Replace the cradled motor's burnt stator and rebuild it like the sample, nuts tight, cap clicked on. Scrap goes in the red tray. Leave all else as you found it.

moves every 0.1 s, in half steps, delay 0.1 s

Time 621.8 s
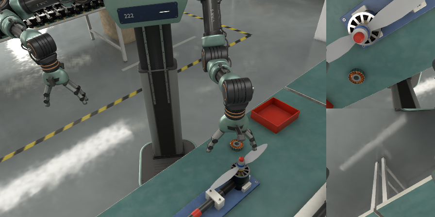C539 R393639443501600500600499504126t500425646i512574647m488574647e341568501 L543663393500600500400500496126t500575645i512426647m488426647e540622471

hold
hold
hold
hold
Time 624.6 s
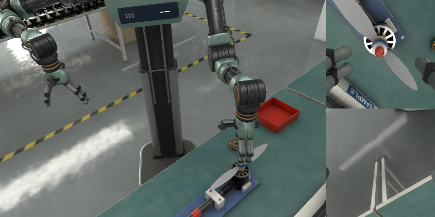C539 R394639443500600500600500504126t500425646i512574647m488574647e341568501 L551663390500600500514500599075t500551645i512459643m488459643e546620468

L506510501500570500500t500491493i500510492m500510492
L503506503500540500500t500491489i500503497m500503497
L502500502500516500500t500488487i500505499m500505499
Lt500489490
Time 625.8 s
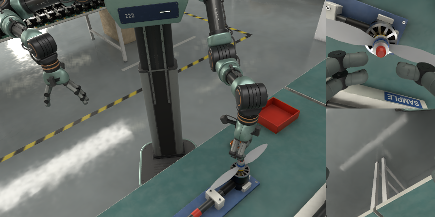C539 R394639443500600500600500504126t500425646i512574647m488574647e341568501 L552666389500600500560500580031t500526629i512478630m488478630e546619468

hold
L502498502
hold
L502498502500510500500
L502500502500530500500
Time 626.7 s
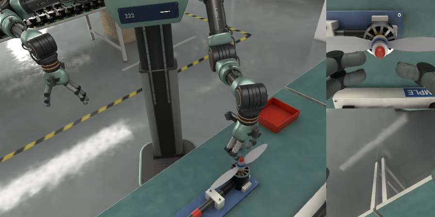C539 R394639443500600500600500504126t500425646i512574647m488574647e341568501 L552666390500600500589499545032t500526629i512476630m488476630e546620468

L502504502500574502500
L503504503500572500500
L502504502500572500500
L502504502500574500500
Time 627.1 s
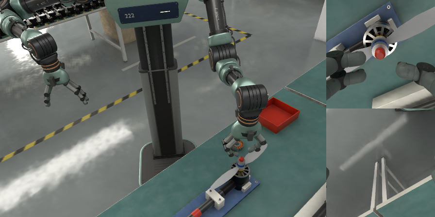C539 R394639443500600500600500504126t500425646i512574647m488574647e341568501 L552667390500600500600500500032t500526629i512476630m488476630e547620468

L502504502500574500500
L502504502500572500500
L502504502500574500500
L502504502500574500500
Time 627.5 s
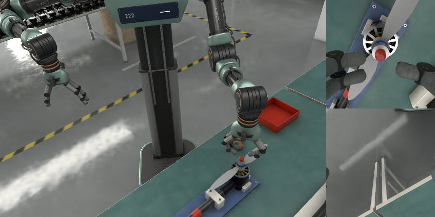C539 R394639443500600500600500504126t500425646i512574647m488574647e341568501 L552668390500600500583500444032t500526629i512476630m488476630e546620469

L502504502500574500500
L502504502500572500500
L502502502500568502500
L502502502500560502500
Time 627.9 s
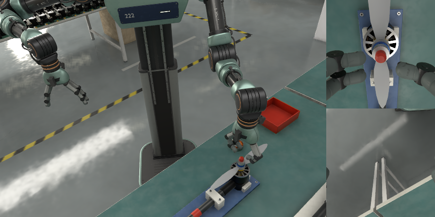C539 R394639443500600500600500504126t500425646i512574647m488574647e341568501 L552670390500600500543500410032t500526629i512476630m488476630e546620469

L502500502498542500500
L501500504498520500500
L502498502500506500500
L502498502
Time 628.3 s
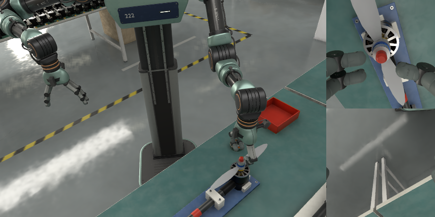C539 R394639443500600500600500504126t500425646i512574647m488574647e341568501 L552670390500600500525500403032t500526629i512476630m488476630e546620469

hold
hold
L502508502
L502518502500502500500
L502532502500504500500
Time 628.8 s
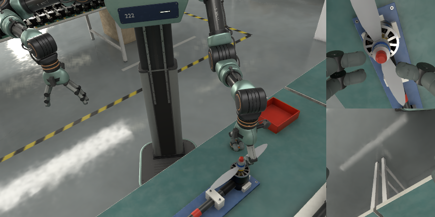C539 R394639443500600500600500504126t500425646i512574647m488574647e341568501 L552670390500600500525500403032t500526629i512476630m488476630e546620469

L500538502
L500536502500498500500
L502524502500494500500t500496500i500504500m500504500
L502510502t500495500i500505500m500505500
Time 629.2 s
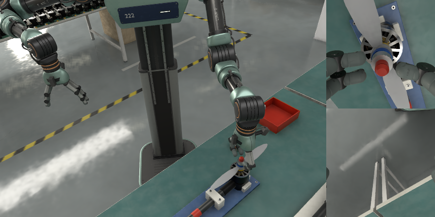C539 R394639443500600500600500504126t500425646i512574647m488574647e341568501 L552678390500600501524500403032t500526629i512476630m488476630e546620469

L502502502498500500500
Lt500497500i500505500m500505500
L502498502500502502500t500497500i500505500m500505500
L502498502500502502500t500502500i500505500m500505500
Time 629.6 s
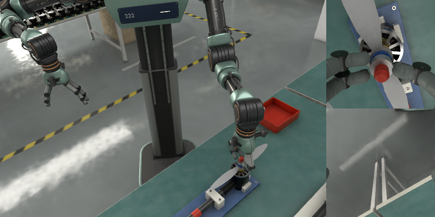C539 R394639443500600500600500504126t500425646i512574647m488574647e341568501 L552680390501600500525500403022t500521630i512482630m488482630e546620470

L502498502500502500500i500505500m500505500
L502500502500502500500i500505500m500505500
L502498502500502500500i500505500m500499500
L502498500t500498500i500500499m500501500
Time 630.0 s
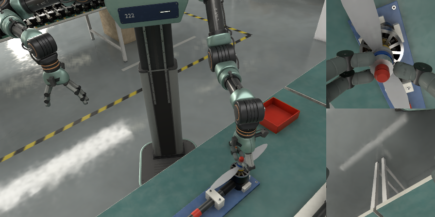C539 R394639443500600500600500504126t500425646i512574647m488574647e341568501 L552680390500600500524500403020t500523630i512487631m488486631e546620469

Lt500490496i500505497m500506497
Lt500484492i500510494m500511494
Lt500487493
L502498500500496500500t500485492i500513493m500513493
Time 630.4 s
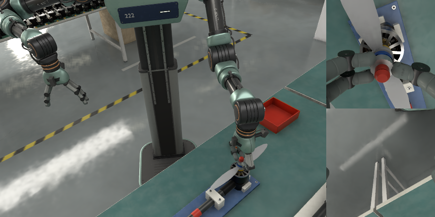C539 R394639443500600500600500504126t500425646i512574647m488574647e341568501 L552680390500600500523500403016t500520629i512487630m488486631e546620469

L502498500500468500500t500485491i500514492m500514492
L502498500498436500500t500483490i500515491m500516491
L502498500498410500500t500481488i500516490m500518489
L502498500498394500500
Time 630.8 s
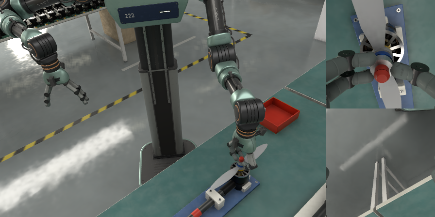C539 R394639443500600500600500504126t500425646i512574647m488574647e341568501 L552680390500600500551500414016t500519629i512487630m488486631e546620469

L502498500498386500500
L502498500498382500500
L504498501500384500500
L504498501500384500500
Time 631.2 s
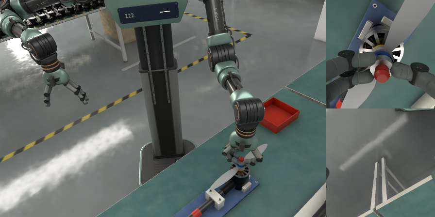C539 R394639443500600500600500504126t500425646i512574647m488574647e341568501 L551680390500600500598500479016t500519629i512487630m488486631e546620469

L503498503500388498500
L503498503500386498500
L505498503500384498500
L505498505500386498500
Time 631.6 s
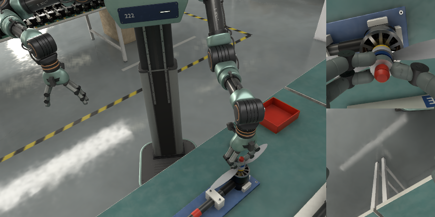C539 R394639443500600500600500504126t500425646i512574647m488574647e341568501 L551679389500600500582500557016t500519629i512487630m488486631e546620469

L505498505500386498500
L505498505500384500500
L505498505500384500500
L503498507500386498500
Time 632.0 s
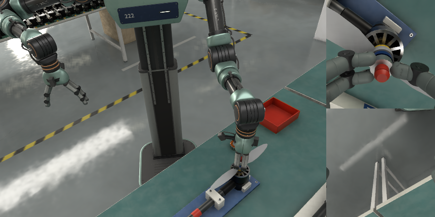C539 R394639443500600500600500504126t500425646i512574647m488574647e341568501 L551679389499600500513501599016t500519629i512487631m488486631e546620469

L503498507502386498500
L503498507502386500500
L503498507502386500500
L503498507500386500500
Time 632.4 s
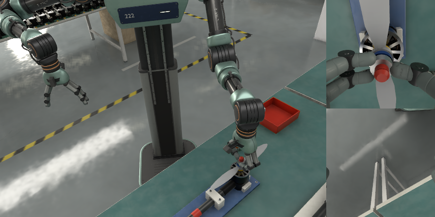C539 R394639443500600500600500504126t500425646i512574647m488574647e341568501 L552679389500600500444500583016t500519629i512487631m488486631e546620469

L501498506500384500500
L501498506502386502500
L501498506502386502500
L499498506500386500500
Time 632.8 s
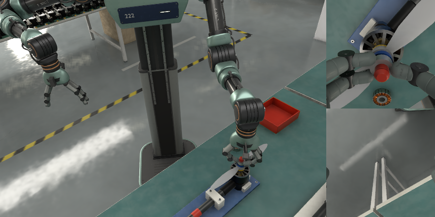C539 R394639443500600500600500504126t500425646i512574647m488574647e341568501 L552679389500600500400500505016t500519629i512487631m488486631e546620469

L499498506500384500500
L499498506500386502500
L499498504500386502500
L499498504500388502500
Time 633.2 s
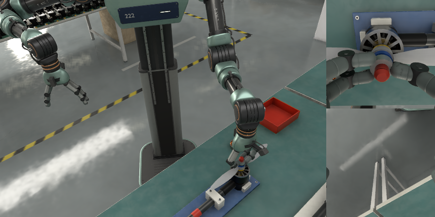C539 R394639443500600500600500504126t500425646i512574647m488574647e341568501 L552679390501600500422500437016t500519629i512487631m488486631e546620469

L499498504500400502500
L500498502500416500500
L500498502500450500500
hold
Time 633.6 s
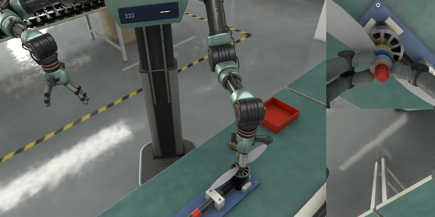C539 R394639443500600500600500504126t500425646i512574647m488574647e341568501 L552679390501600501487501401016t500519629i512487631m488486631e546620469

L500498502498496502500
hold
hold
L500498502498502500500t500486492i500513492m500514492
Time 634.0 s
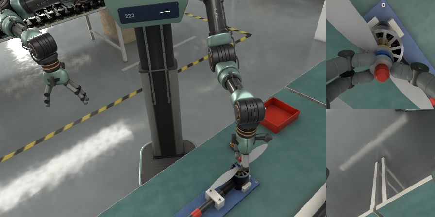C539 R394639443500600500600500504126t500425646i512574647m488574647e341568501 L552679390500600500491500400016t500519629i512487631m488486631e546620469

Lt500495498i500505498m500505498
L500498502500502500500t500501500i500499500m500499500
L500498502500504500500t500502500i500498500m500498500
Lt500503500i500496500m500496500
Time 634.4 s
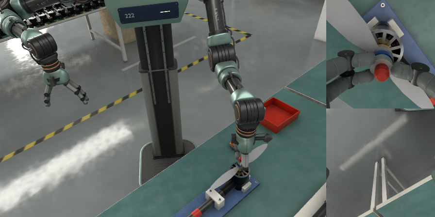C539 R394639443500600500600500504126t500425646i512574647m488574647e341568501 L552679390500600501490501400018t500520630i512486631m488485631e546620469

L502500502498506500500t500504500i500496500m500495500
L502498502500530502500t500506500i500490500m500493500
L502498502500560500500t500503500i500492500
L502498502500586500500t500501500i500495500
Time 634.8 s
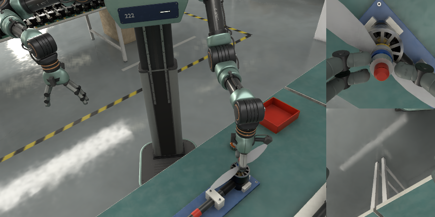C539 R394639443500600500600500504126t500425646i512574647m488574647e341568501 L552679390500600500468500405030t500526629i512478631m488478631e546620469

L502500502500606500500t500499500
L503498503500612500500
L502498502500616500500
L502498502500614502500
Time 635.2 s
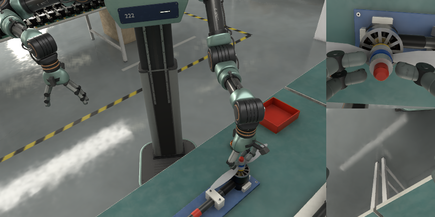C539 R394639443500600500600500504126t500425646i512574647m488574647e341568501 L552679390500600500410501456031t500525629i512477631m488477631e546620469

L502498502500612502500
L502498502500616500500
L502498502500616500500
L502498502500612500500
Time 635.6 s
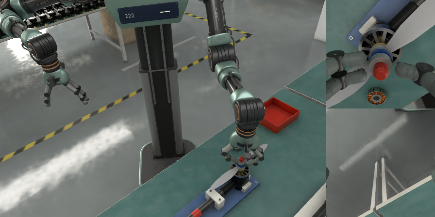C539 R394639443500600500600500504126t500425646i512574647m488574647e341568501 L552679390500600500404500527031t500525629i512477631m488477631e546620469

L502498500500614500500
L502498502500614502500
L502498502500614502500
L502500502500616500500
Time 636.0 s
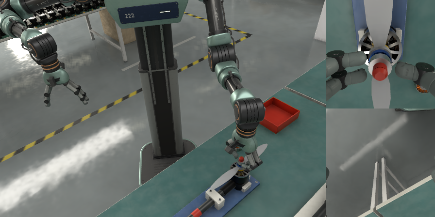C539 R394639443500600500600500504126t500425646i512574647m488574647e341568501 L552679390500600500455500589031t500525629i512477631m488477631e546620469

L502498502500612500500
L502498502500614500500
L502498502500614500500
L502498502500614500500
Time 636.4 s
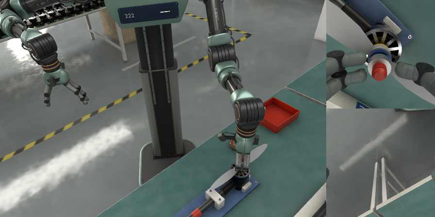C539 R394639443500600500600500504126t500425646i512574647m488574647e341568501 L552679390500600500544500590031t500525629i512477631m488477631e546620469

L502498502500614500500
L502498502500614500500
L502498502500616500500
L500498502500616500500
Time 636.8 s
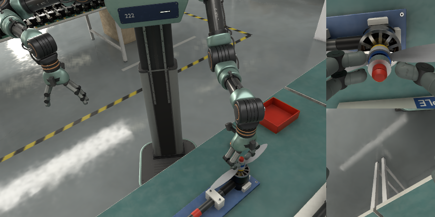C539 R394639443500600500600500504126t500425646i512574647m488574647e341568501 L552679390500600500596500529031t500525629i512477631m488477631e546620470

L502500502500616500500
L502498502500614500500
L502498502500614500500
L502498500500614500500
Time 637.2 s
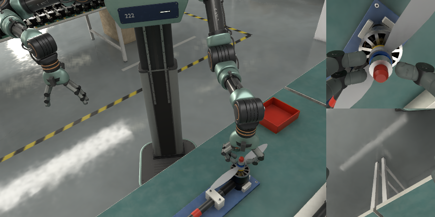C539 R394639443500600500600500504126t500425646i512574647m488574647e341568501 L552679390500600500585500448031t500525629i512477631m488477631e546621470

L502498500500612500500t500495500i500505500m500505500
L502498502500600500500t500494500
L502498502500582500500i500505500m500505500
L502498502500548500500t500499500i500505500m500506500
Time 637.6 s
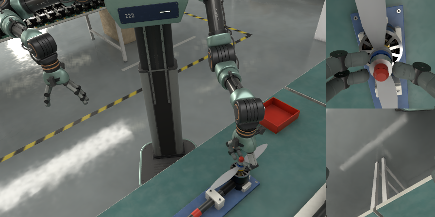C539 R394639443500600500600500504126t500425646i512574647m488574647e341568501 L552679390500600500536500407023t500521630i512480631m488481631e546620470

Lt500502500i500505500m500505500
Li500505500m500506500
L499500504500494500500i500505500m500500499
L500500502500468500500i500505500
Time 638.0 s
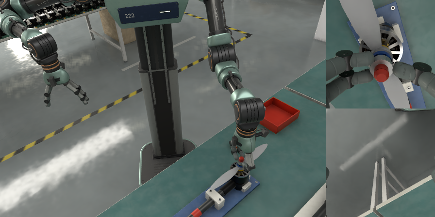C539 R394639443500600500600500504126t500425646i512574647m488574647e341568501 L552679390500600500524500403020t500523630i512486631m488485631e546621470

L500498500500438500500t500498499i500501499m500501499
L500498500500412500500t500493497i500503498m500506498
L500498500500394500500t500488495i500507495m500510496
L500498500500386500500t500487493i500510494m500512494
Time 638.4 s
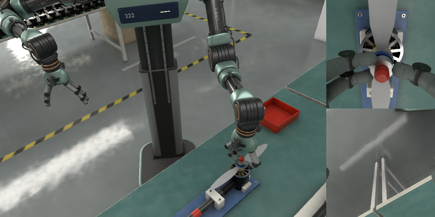C539 R394639443500600500600500504126t500425646i512574647m488574647e341568501 L552679390500600500566500425017t500521629i512487631m488485631e546620469

L502498500498384500500t500488494m500512494
L502498500498384500500t500487494i500511494m500513494
L502498500500386500500
L504498501500384500500
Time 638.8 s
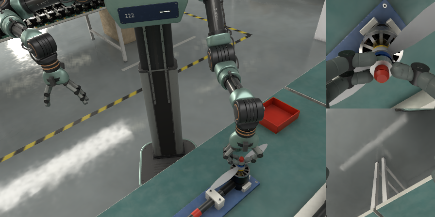C539 R394639443500600500600500504126t500425646i512574647m488574647e341568501 L551679390500600500600500498016t500520629i512487631m488485631e546621470

L504498501500384500500
L504498501500388500500
L506498501500386500500
L505498503500384500500
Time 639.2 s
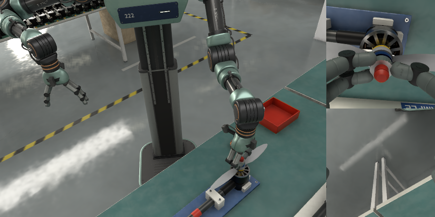C539 R394639443500600500600500504126t500425646i512574647m488574647e341568501 L551679390500600500569500572016t500519629i512487631m488485631e546620469

L505498503500384500500
L505498503500384500500
L505498505500386500500
L505498505500384500500
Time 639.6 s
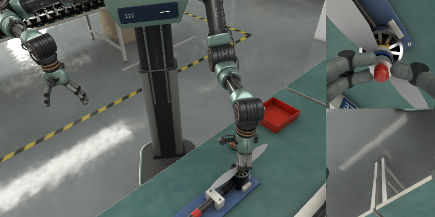C539 R394639443500600500600500504126t500425646i512574647m488574647e341568501 L551679389500600499482500598016t500519629i512487631m488485631e546620469

L505498507502386500500
L505498507502388500500
L505498507502388500500
L502498509500384500500
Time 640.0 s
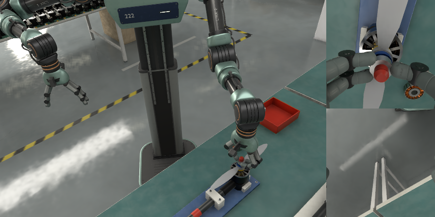C539 R394639443500600500600500504126t500425646i512574647m488574647e341568501 L552679389500600500422500563016t500519629i512487631m488485631e546620469

L502498509500384500500
L502498509500384500500
L500498508502384500500
L500498508500384500500
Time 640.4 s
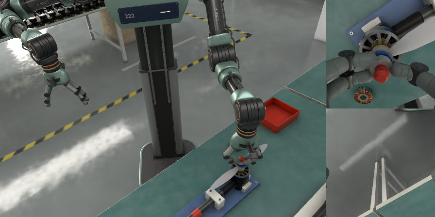C539 R394639443500600500600500504126t500425646i512574647m488574647e341568501 L552679389500600500401500484016t500519630i512487631m488485631e546620469

L498498508500386500500
L499498506500384500500
L499498506500386502500
L499498506500398500500
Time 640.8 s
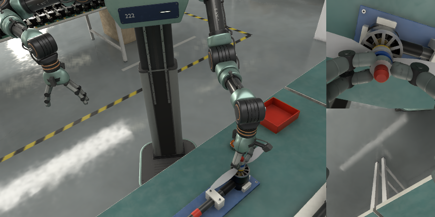C539 R394639443500600500600500504126t500425646i512574647m488574647e341568501 L552679389500600500454500411016t500519630i512487631m488485631e546620469

L497498503500420500500
L497498503500450500500
Lm500514492
hold
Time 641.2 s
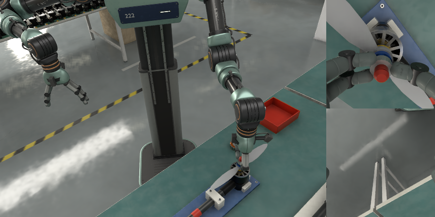C539 R394639443500600500600500504126t500425646i512574647m488574647e341568501 L552679390500600500491500400016t500519630i512487631m488485631e546620469

hold
Lt500494497i500506497m500507497
Lt500500501i500501500m500501500
L497498503500504500500t500502500i500498500m500499500
Lt500503500i500497500m500497500
L498496502t500504499i500495500m500496500
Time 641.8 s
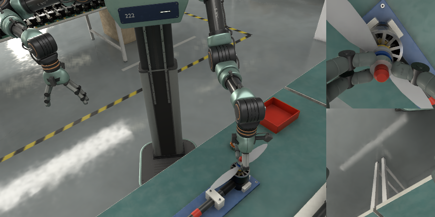C539 R394639443500600500600500504126t500425646i512574647m488574647e341568501 L552679390500600500490500400018t500521630i512487632m488484632e546620469

L500492502500502500500t500505499i500490499m500493499
L500486500500504500500t500503499i500493499m500495499
L500486500500506500500t500492500i500506499m500506499
Li500505500m500505500
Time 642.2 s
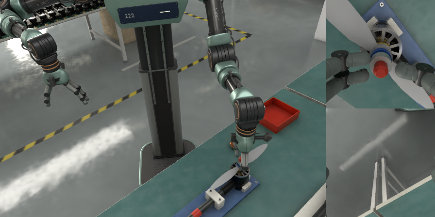C539 R394639443500600500600500504126t500425646i512574647m488574647e341568501 L552677390500600500489500401029t500525629i512479631m488479631e546620469

L502496502500500500500m500505500
L502498502500498502500t500496500i500505500m500505500
Lt500498500i500505500m500505500
L502498502500498500500t500498500i500505500m500505500
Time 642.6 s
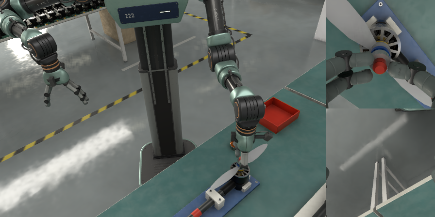C539 R394639443500600500600500504126t500425646i512574647m488574647e341568501 L551676389500600500488500401015t500516630i512485631m488484631e546620469

L502498502500496500500t500497500i500505500m500505500
Lt500499500i500505500m500505500
L502500502500498500500t500501500i500500499m500505500
Li500499499m500505499
